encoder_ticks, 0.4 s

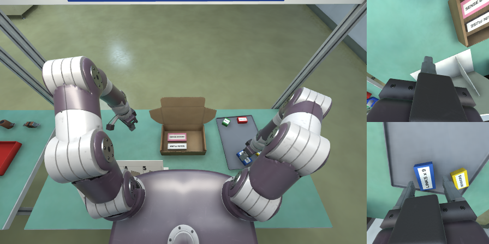R joints 36 36 50 92 -12 2 -53, 303 -367 60, -1 -1 -100, 48 -88 0, 72. L joints 13 20 36 99 -1 27 -51, 399 269 202, -2 1 -100, -63 -77 1, 0. Torso joints 883. Base. Head 0 58. Camera 11 -1 884, 53 0 -85, 0 -100 0
2458,2456,2612,3097,1909,2076,1449,72,2196,2271,2463,3170,2032,2350,1466,0,883,0,0,2048,2049,2709

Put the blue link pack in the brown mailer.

2461,2518,2664,2998,1882,2058,1477,62,2196,2270,2463,3170,2032,2350,1466,0,883,0,0,2048,2048,2707
